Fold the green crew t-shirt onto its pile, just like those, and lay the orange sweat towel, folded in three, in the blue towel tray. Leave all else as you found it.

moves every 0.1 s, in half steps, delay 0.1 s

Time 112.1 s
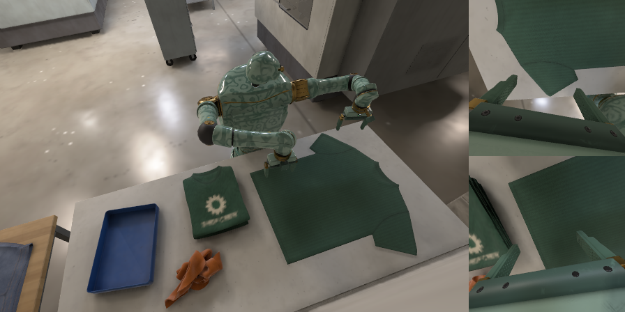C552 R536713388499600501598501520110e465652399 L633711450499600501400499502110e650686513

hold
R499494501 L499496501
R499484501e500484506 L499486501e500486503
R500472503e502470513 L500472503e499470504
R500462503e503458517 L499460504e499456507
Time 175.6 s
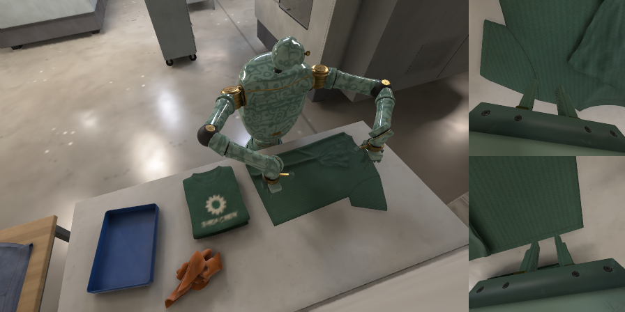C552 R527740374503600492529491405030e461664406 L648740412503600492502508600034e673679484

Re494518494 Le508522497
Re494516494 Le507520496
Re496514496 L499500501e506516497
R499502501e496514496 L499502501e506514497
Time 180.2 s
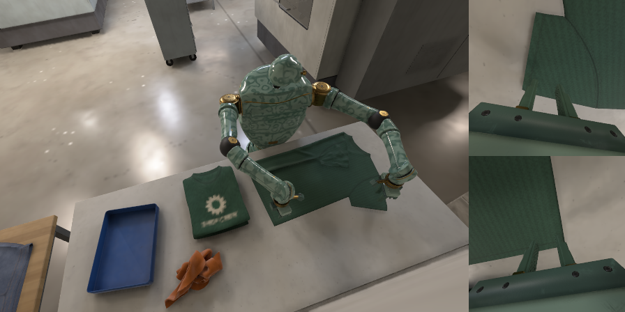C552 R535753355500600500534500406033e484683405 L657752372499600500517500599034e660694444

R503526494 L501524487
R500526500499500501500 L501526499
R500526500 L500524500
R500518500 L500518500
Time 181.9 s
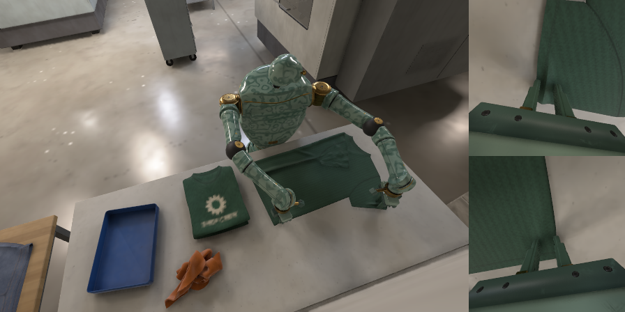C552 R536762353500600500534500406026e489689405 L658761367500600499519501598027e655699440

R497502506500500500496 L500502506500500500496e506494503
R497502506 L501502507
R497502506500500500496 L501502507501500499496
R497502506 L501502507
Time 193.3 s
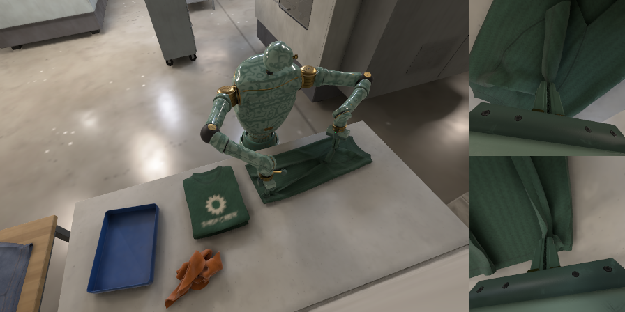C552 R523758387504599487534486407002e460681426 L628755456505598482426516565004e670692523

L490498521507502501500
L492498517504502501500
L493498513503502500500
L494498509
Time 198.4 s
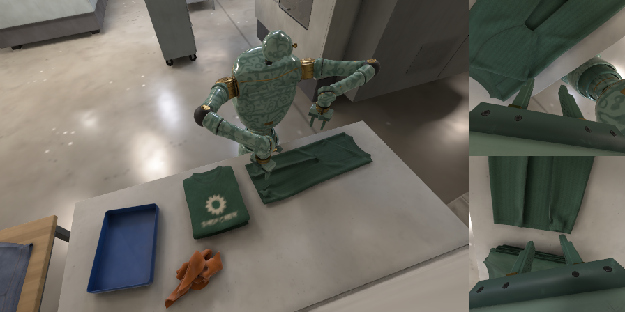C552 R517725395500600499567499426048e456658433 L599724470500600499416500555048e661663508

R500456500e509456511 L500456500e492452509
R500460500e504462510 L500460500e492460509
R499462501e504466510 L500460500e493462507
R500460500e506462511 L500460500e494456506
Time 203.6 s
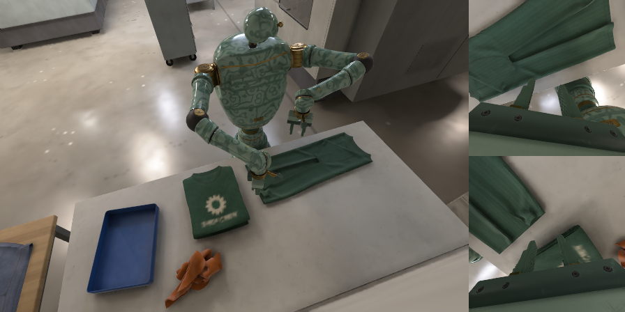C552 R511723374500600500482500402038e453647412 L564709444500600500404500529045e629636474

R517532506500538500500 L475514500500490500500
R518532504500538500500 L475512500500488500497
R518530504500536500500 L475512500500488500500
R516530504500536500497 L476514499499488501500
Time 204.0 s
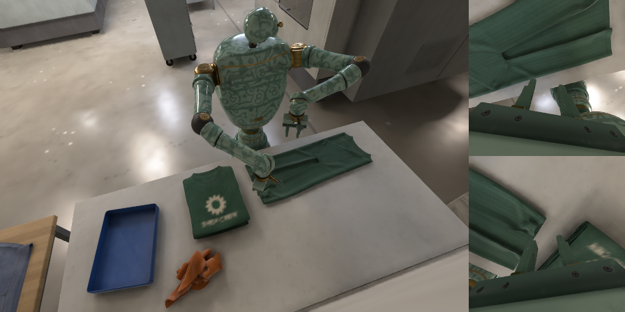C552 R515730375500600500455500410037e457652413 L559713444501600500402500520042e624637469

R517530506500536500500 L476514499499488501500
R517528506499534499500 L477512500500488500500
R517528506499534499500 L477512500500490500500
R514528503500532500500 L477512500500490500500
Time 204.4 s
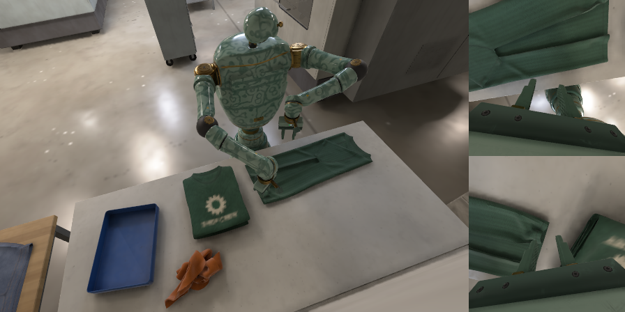C552 R519737375500600500434500425034e461657413 L554716443501600500401501511042e620637465

R514528503500532500500 L479512499501490501500
R516524504500530500497 L479510499500490503500
R513524504500528500500 L480510500499492501500
R513522504500526500500 L482510502500492500500
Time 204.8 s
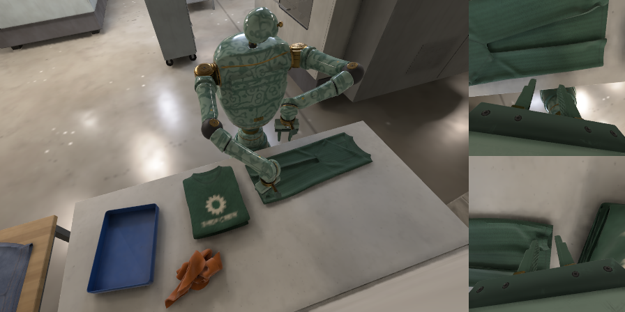C552 R522743376500600500418500443031e466662414 L550718443500600500400500504042e616639462

R511520503500524500500 L483508500500492500500
R511518503500524500500 L486508500500492500497
R510516504500520500500 L489508500500494500497
R509516503500516500500 L487508502500494500500
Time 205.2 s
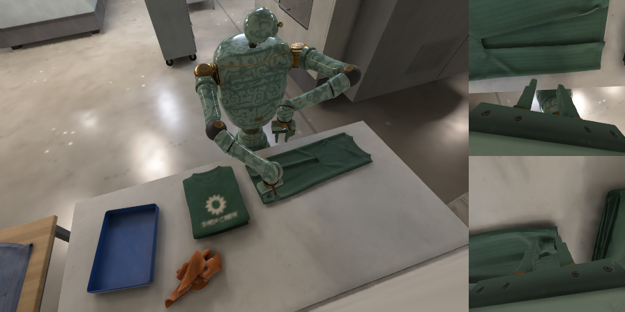C552 R525747377500600500409500459031e469666415 L546720443500600500400500498039e612640460

R504518501499510499500 L484508499500494500500
R501524501 L482508496500494500500
R499530501 L477510495500492500500
R500532500 L473512493499492501500
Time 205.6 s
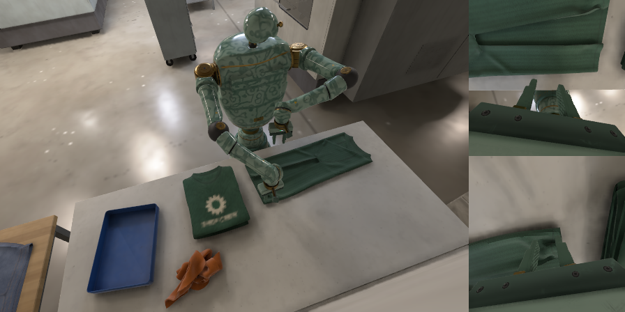C552 R525752377500600500407500464031e471669417 L543722442500600500400500494039e609641458

R500530500 L469514495499490501500
R499526504 L467516493500490500500
R492518517 L465516493500490500500
R488510533500500500497 L463516492500488500500
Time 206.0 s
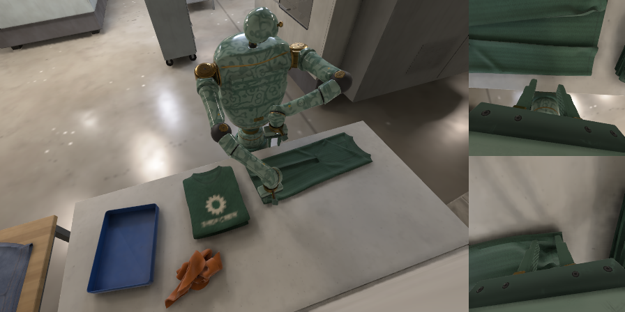C552 R525758378500600500407500464031e474673418 L536726440500600500401500487039e603643454

R485504538500500500509 L463516492500488500500
R486500540 L462518493499488501500
R488500538 L462518493499488501500
R486500537 L463518492500488500500
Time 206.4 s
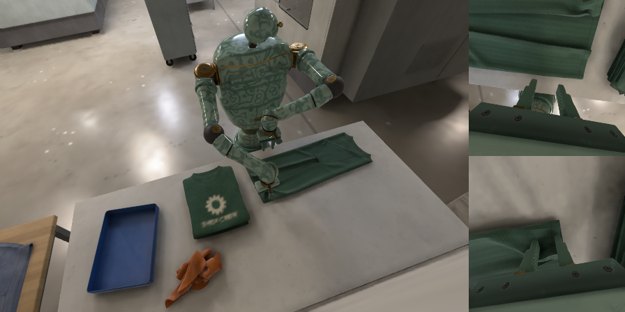C552 R522759386500600500407500464030e466672417 L528730438500600500403500478039e595645451

R486500537 L466518492500488500500
R486500534 L469516492500490500500
R492498523 L482508496499494501500
R497498509
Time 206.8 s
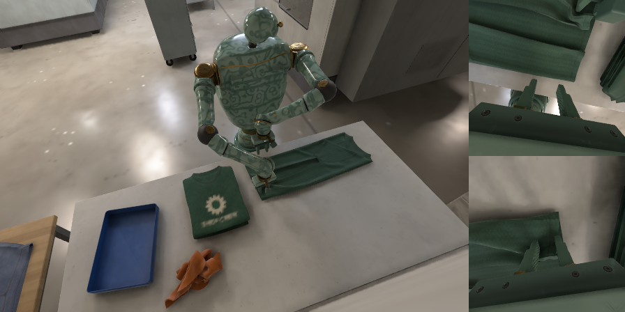C552 R519759393500600500407500464030e459672416 L521734436500600501405501470039e587648449

hold
hold
R494500517 L487504499500496500500
R488500533 L476510496500492500500
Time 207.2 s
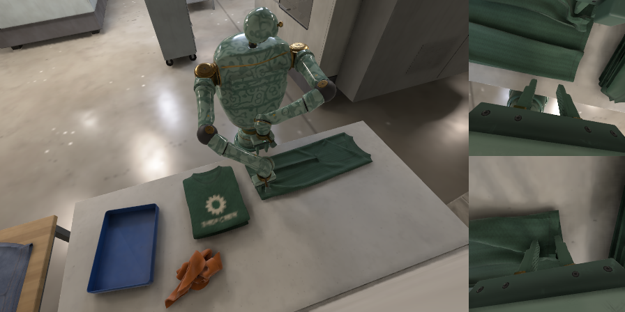C552 R519759393500600500407500464030e459671416 L521734436500600500405500469039e586649449

R485500538 L475512495500492500500
R488498533 L477510495500494500500
R496488510 L480512489
R506476483499500501504 L480516483
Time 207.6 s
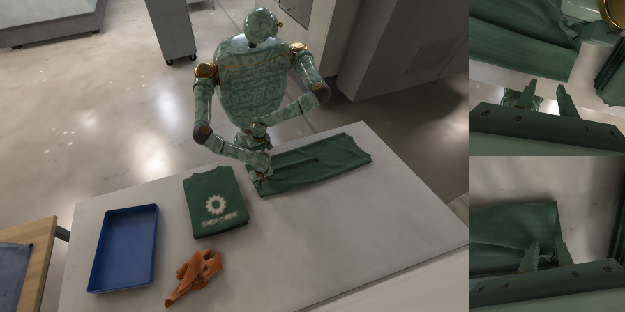C552 R516759400500600500407500464030e454671416 L516736435500600500407500464039e581651448

R511466463 L479520479
R512462456500500500503 L476522473
R512458456 L474522472
R512460456 L474522472
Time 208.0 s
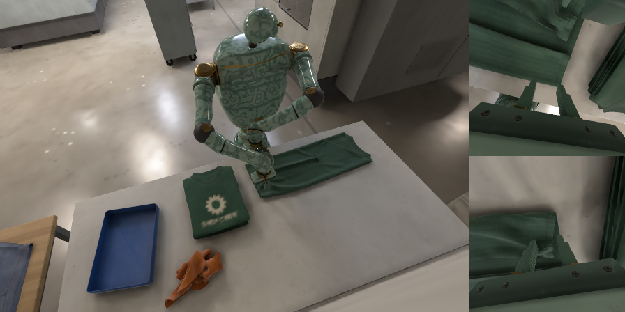C552 R519752392500600500407500464038e456667415 L511741429500600500407500464039e576655448

R512464462 L477520475
R510470470 L480514480
R504482482 L489508489
R501494493500500500503
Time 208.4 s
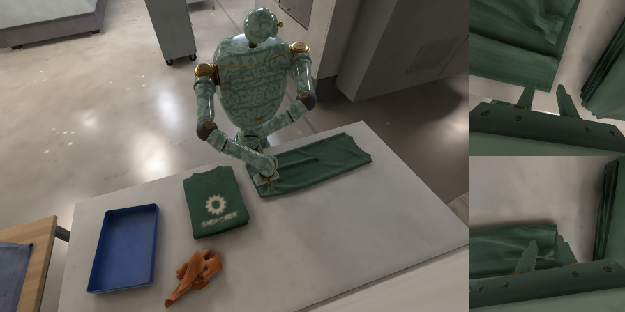C552 R521745385500600500407500464038e460663414 L506745425500600500407500464039e569660448

hold
hold
hold
hold
R503510511 L501514501
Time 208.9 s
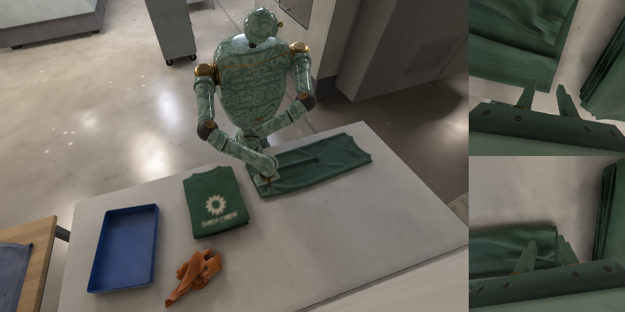C552 R521745384500600500407500464041e461663414 L506745424500600500407500464039e568661448

R507522521 L503530503
R510532527 L503542506
R510534530 L504546504
R510532530 L504544504
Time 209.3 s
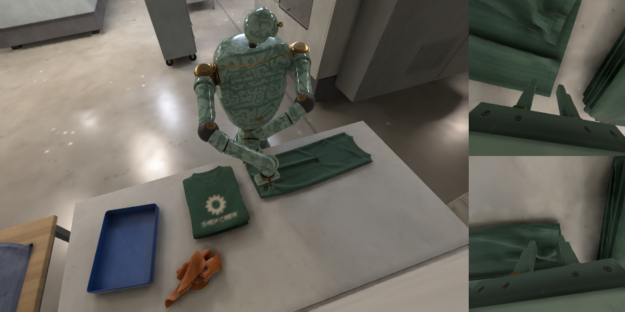C552 R522749388500600500407500464041e461666414 L507751425500600500407500464039e568665449

R509528525 L503536503
R504524516 L500526503
R501520504 L500516500
R500518500 L499512501
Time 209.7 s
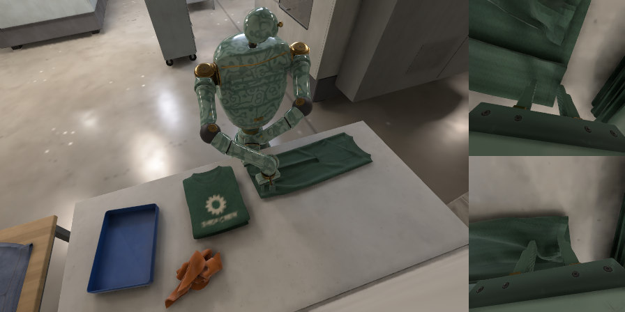C552 R524756393500600500407500464041e463670416 L507759425500600500407500465039e567670450

R499518501 L501510501
R499516501 L501506501
R501514499
R503508491500500500497
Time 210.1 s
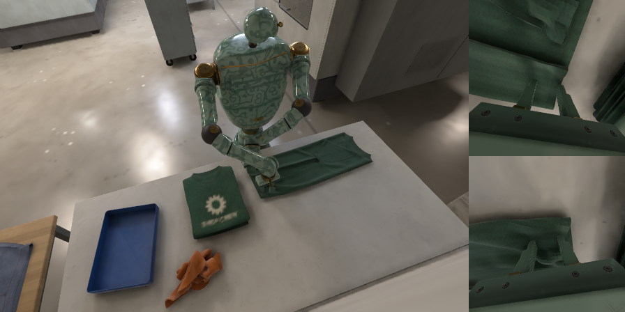C552 R524759393500600500407500464041e464672416 L507760425500600500407499465039e567671451

R506502486500500500496
R507500482
R507500482500500500503
R507498482
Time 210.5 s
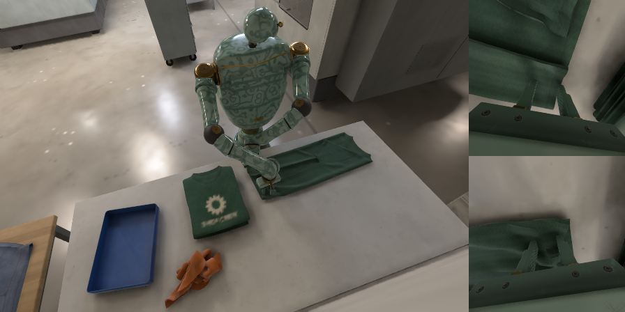C552 R525761390500600500407500464037e466673417 L507760425500600500407499464039e567671451

R507498482
R507500482
R507500482
R507500482
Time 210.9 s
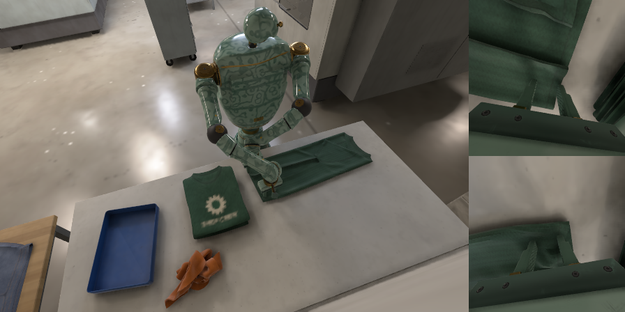C552 R526761386500600500407500464040e470674418 L507760425500600500407499464039e567671451

R506500480
R507500482
R507500482
R507500482
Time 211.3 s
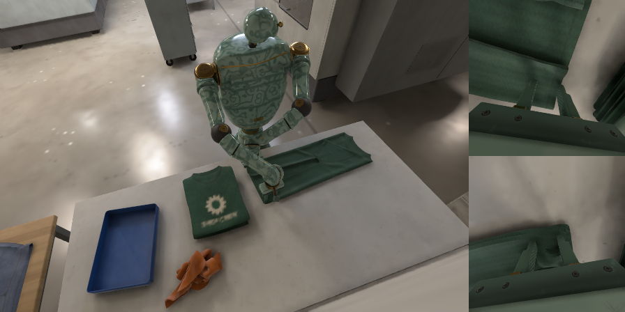C552 R528761382500600500407500464040e474674419 L507760425500600500407499464039e567671451

R506500483
R504500490
hold
R500500500
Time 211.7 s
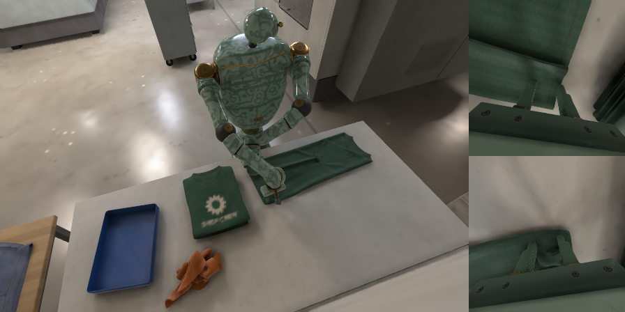C552 R529760379500600500407500464040e479675421 L507760425499600500407499464039e567671451

hold
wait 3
R499502499
hold
R500500500
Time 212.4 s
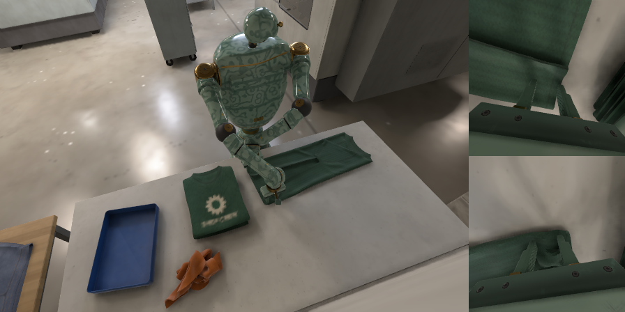C552 R529761379500600500407500464040e479675421 L507760425499600500407499464039e567671451

hold
hold
R497490500
R496480501
R496476501
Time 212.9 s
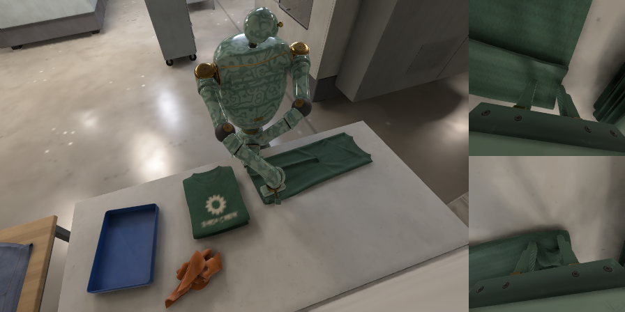C552 R529759379500600500407500464040e478675420 L507760425499600500407499464039e567672451

R494478500
R489486500
R482496502
R479502504
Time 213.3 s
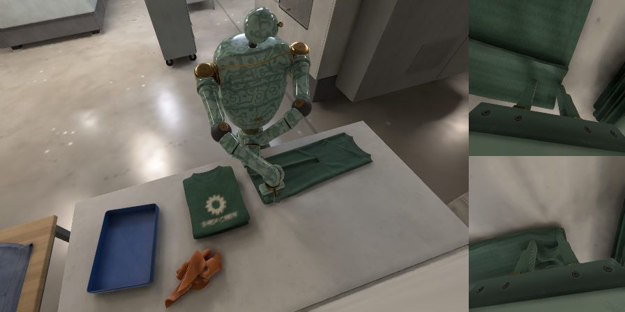C552 R527756379500600500407500464040e474672418 L507760425499600500407499464039e567671451

R480502503
R487506502
R496512501
R501518501
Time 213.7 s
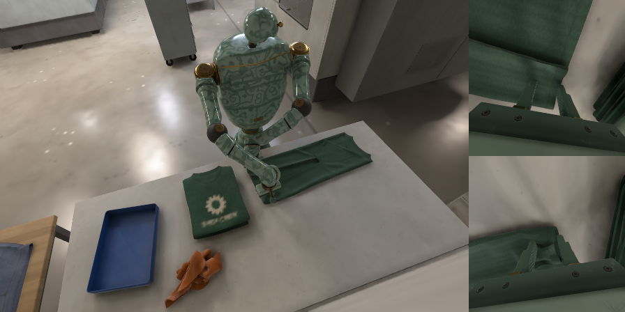C552 R523757379500600500407500464040e470672417 L507760425500600500407499464039e567671451

R501520501
R500518500
R500514500
R500510500
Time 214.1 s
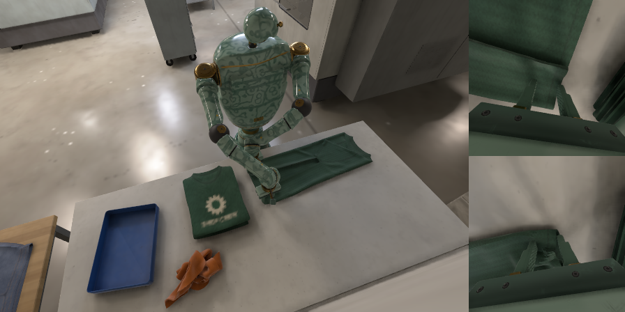C552 R523761379500600500407500464040e471674418 L507760425499600500407499464039e567671451

hold
hold
R501506501500500500496 L503504500501500499497
R503506503500500500492 L504504501501500499493
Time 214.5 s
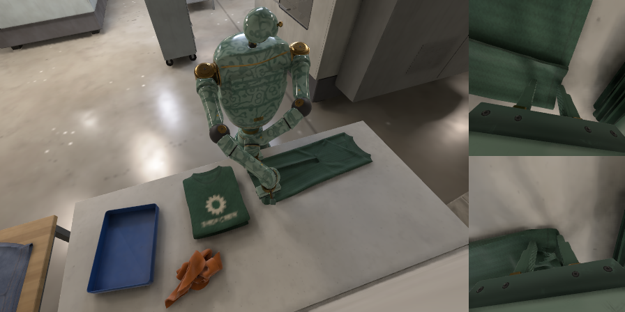C552 R524761379500600500407500464038e472675419 L507760425500600500407499464039e567672451

R503506503 L506504503
R503506503501500501496 L506504503500500500496
R506506503 L506504503
R504506504500500500496 L507504501500500500496
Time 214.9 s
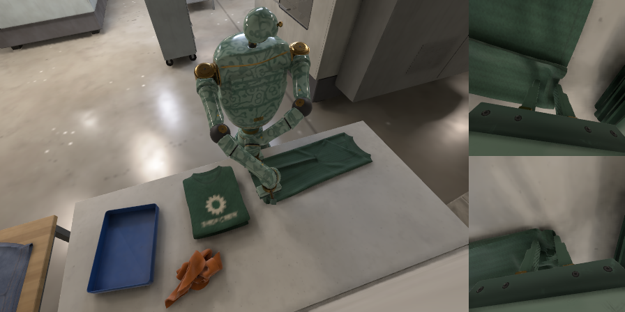C552 R524761379500600500407500465028e473675419 L508760426500600500407500465028e567671451

R504506504 L507504501
R503506503500500500496 L507504501501500499496
R504506504 L507504501
R503506503500500500496 L507504501500498500496
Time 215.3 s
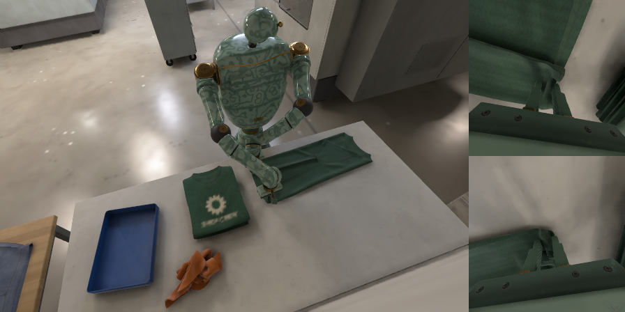C552 R525761380500600500407500465021e473675419 L509760426500600500406500465021e568671451

R503506503 L507504501
R504506504501500501491 L509504503501500499491
R507506504501500501491 L510504504501500499491
R509506506 L510506504500500500495
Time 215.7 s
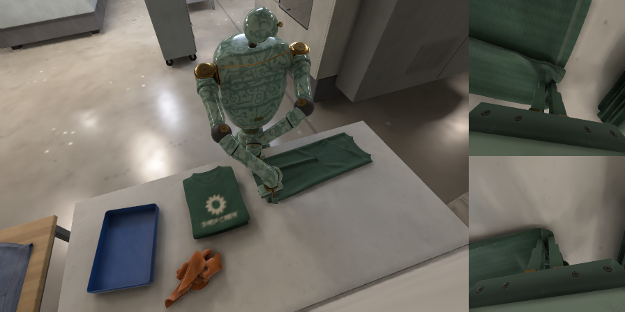C552 R526761380500600500406500465009e474675419 L510760426500600500407500464009e569671450

L507504504500500500495
R503506503 L504504501
L503504500501500499500
L501504501
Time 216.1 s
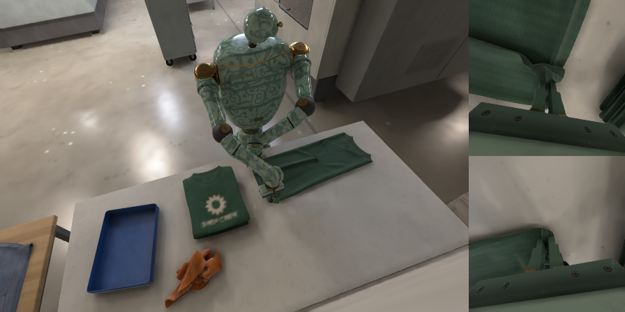C552 R527761380500600500407500465009e475675420 L511760427499600500407499464007e571671450

hold
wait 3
R504482504 L506480503
R509458506 L511456506
R511444506 L513442504
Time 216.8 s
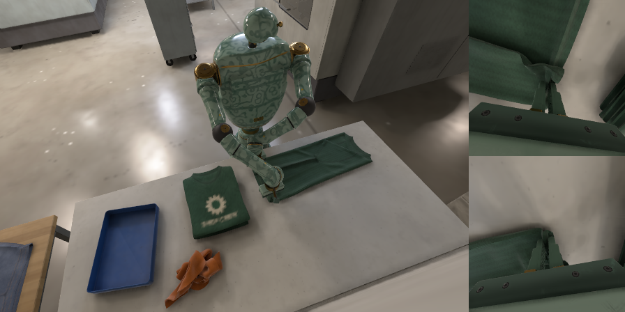C552 R528760381500600500407500464009e475674419 L511759427500600500407500464007e571670450

R513440507 L511442506
R511440506 L510442507
R513442507 L513444507
R517450508 L518450507
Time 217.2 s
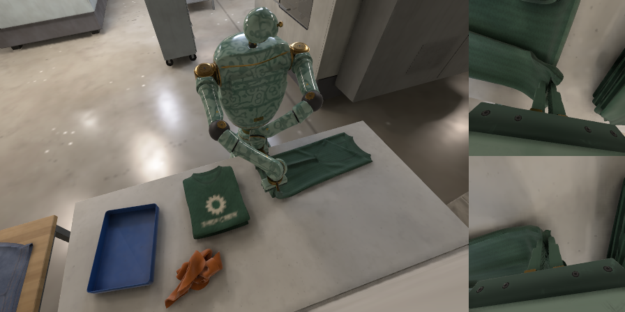C552 R530747382500600500406500465009e472666416 L514747428500600500407500464007e577660448

R523456511 L524454510
R531454514 L530452512
R537446514 L534446514
R538440515 L538442515
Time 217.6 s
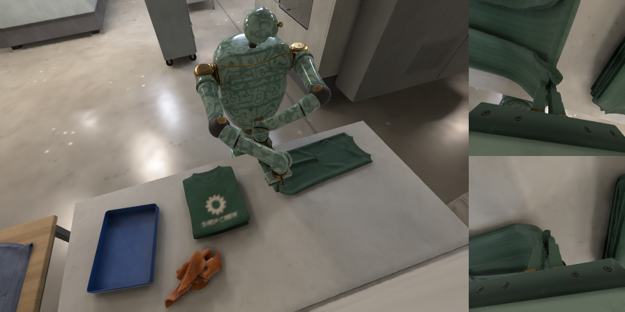C552 R535737384500600500406500465009e474660416 L519736430500600500407500464007e583652448

R540436517 L540438517
R540438517500498500500 L540438517500502500500
R537444517 L538442515
R531452514 L533450512
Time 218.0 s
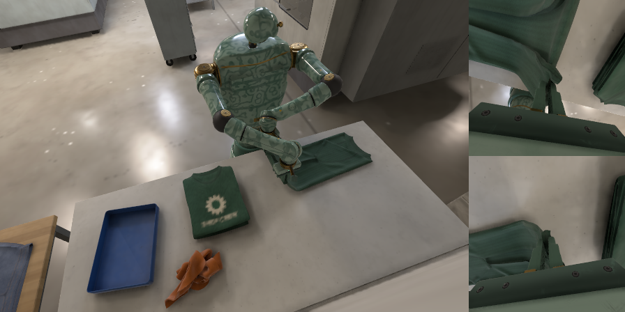C552 R544724387500600500407500464009e480653416 L527723433500600500407499464007e593641451

R526458511 L524460510
R516476507 L514476506
L506492503
hold
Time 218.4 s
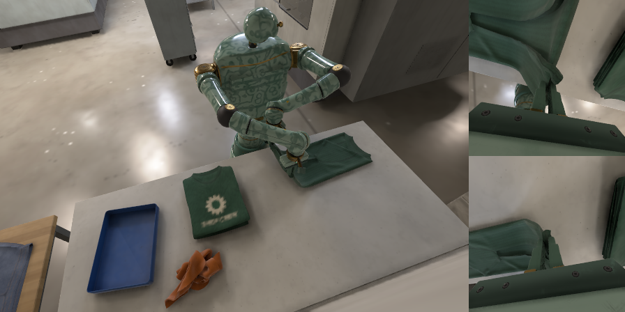C552 R549716389500600500407500464009e484648418 L533715435500600500407499464007e599635454

hold
hold
hold
L497500500
hold
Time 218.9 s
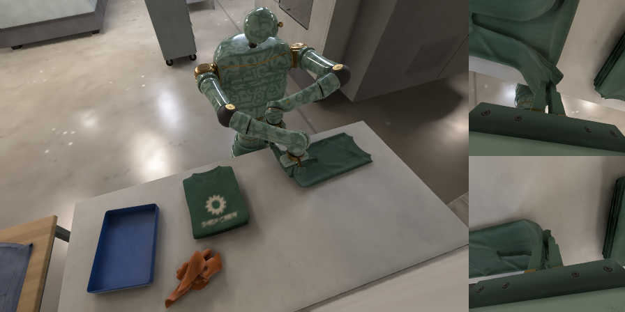C552 R549716389500600500407500464009e484648418 L533715435500600500407500464007e599635454

hold
hold
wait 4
B500501500
B500506500
